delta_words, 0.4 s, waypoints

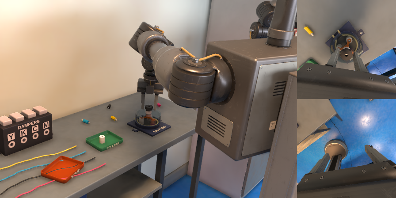R 480 452 1414, 0 100 0, 87 0 50, 110. L 49 608 1398, 0 100 0, 100 0 -7, 42. Base. Camera 700, 3 38 93, 100 -8 0

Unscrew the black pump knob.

R up 1 L left 1 cw 54
